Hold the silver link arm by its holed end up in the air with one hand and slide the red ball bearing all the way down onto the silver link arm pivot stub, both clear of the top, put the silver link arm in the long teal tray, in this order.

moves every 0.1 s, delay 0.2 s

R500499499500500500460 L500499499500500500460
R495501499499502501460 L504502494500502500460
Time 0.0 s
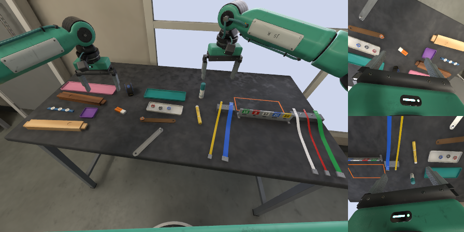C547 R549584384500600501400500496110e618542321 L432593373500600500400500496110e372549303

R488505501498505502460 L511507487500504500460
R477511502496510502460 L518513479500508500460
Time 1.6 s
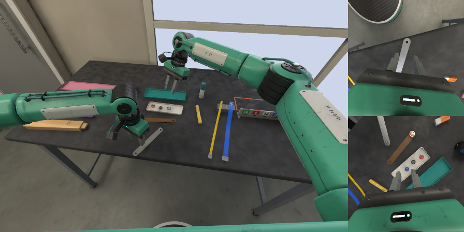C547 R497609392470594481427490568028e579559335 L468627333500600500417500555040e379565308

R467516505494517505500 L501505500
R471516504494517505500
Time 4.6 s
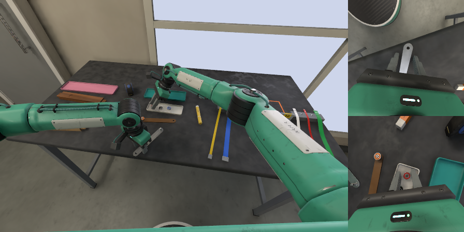C547 R474636397448584484470500596028e561578333 L469639333500600500420500561040e380571308

R501499499500500500472 L501501499500500500460
hold
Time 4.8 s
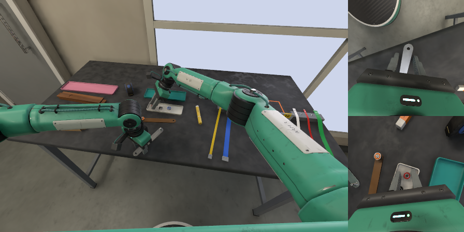C547 R474636397448584484470500596028e561579333 L469640333500600500421500561040e381572309

hold
hold
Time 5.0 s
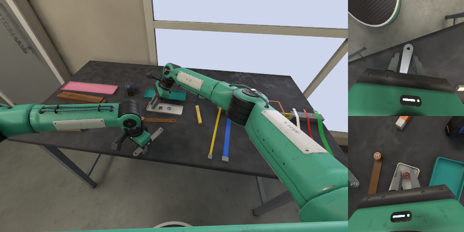C547 R474636397448584484470500595021e561579334 L469640333500600500421500561024e381572309

hold
hold
L500489499
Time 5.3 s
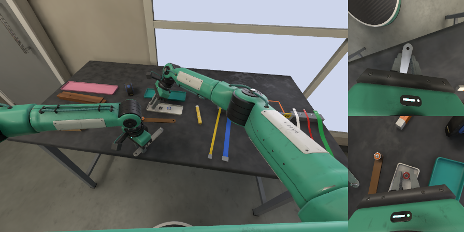C547 R474636397448584484470500595021e561579333 L469640333500600500421500561024e381572309

R501496499 L500477499
R502486499 L503464503
R502473498 L507460508500501500500
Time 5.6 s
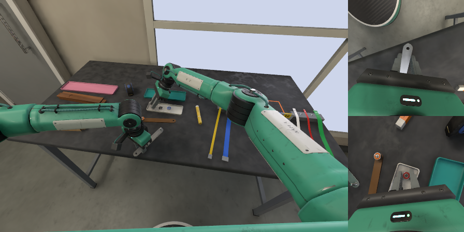C547 R474636397448584484470500595021e561579333 L469639332500600500421500561024e381571308

R502458498 L512467517500507500500e513481512
R504449497e509473504 L517477525500514500500
